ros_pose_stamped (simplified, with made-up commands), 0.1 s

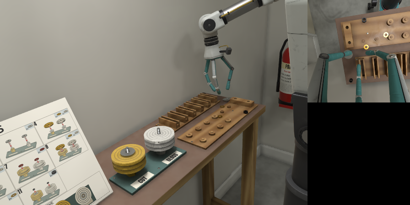R 527 -359 65, -17 -4 -98, 52 85 -12, 52, tips 0 -33 199, 28 16 199, -28 16 199. Base. Camera -158 565 515, 72 -57 -39, -65 -75 -10
pose: {position: {x: 0.5275, y: -0.3588, z: 0.0653}, orientation: {x: -0.273, y: -0.958, z: 0.042, w: 0.078}}
gripper: {position: 0.0520}
thumb: {thumb_x: 0.0000, thumb_y: -0.0326, thumb_z: 0.1995}
index: {index_x: 0.0282, index_y: 0.0164, index_z: 0.1993}
middle: {middle_x: -0.0276, middle_y: 0.0161, middle_z: 0.1991}
base: {forward: 0.0000, left: 0.0000, turn_left: 0.000}

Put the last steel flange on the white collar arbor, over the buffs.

pose: {position: {x: 0.5325, y: -0.4096, z: 0.0358}, orientation: {x: -0.337, y: -0.937, z: 0.054, w: 0.079}}
gripper: {position: 0.0519}
thumb: {thumb_x: 0.0000, thumb_y: -0.0322, thumb_z: 0.1988}
index: {index_x: 0.0284, index_y: 0.0164, index_z: 0.1993}
middle: {middle_x: -0.0278, middle_y: 0.0162, middle_z: 0.1991}
